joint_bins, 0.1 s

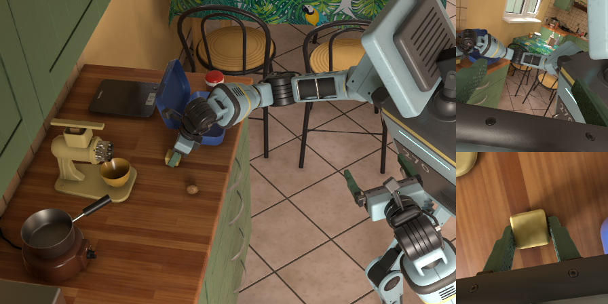R joints 62 57 -22 86 -140 90 52, 561 -575 20, 32 -33 -89, -73 -69 -1, 43. L joints 89 19 -15 102 -56 83 -17, 406 70 408, -35 -93 -7, -93 34 11, 110. Torso joints 429. Camera 1207 772 1484, -38 -61 -70, -82 56 -4

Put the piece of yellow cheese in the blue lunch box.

128 128 128 128 128 128 128 92 128 128 128 128 128 128 128 255 128
